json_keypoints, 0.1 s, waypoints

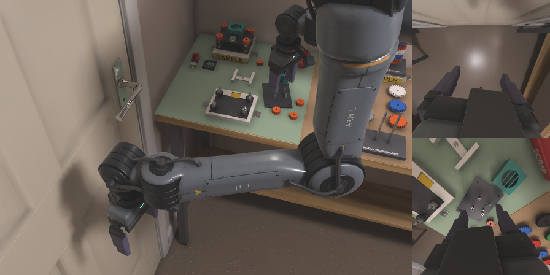R 245 -249 52, 0 -1 -100, -32 -95 1, 65. L 330 380 71, 0 0 -100, 0 -100 0, 94. Base. Camera -23 729 852, 33 -61 -72, -88 -47 0
{"right": {"points": [245.2, -248.0, 172.4, 258.9, -208.3, 52.2, 231.4, -289.0, 52.6]}, "left": {"points": [330.2, 379.8, 190.5, 330.2, 322.8, 70.5, 330.2, 436.8, 70.5]}, "base": [0.0, 0.0, 0.000]}

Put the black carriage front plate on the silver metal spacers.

{"right": {"points": [245.3, -248.0, 157.4, 258.9, -208.3, 37.2, 231.4, -289.0, 37.6]}, "left": {"points": [330.9, 380.9, 189.6, 330.9, 323.9, 69.6, 330.9, 437.9, 69.6]}, "base": [0.3, 0.3, 0.000]}
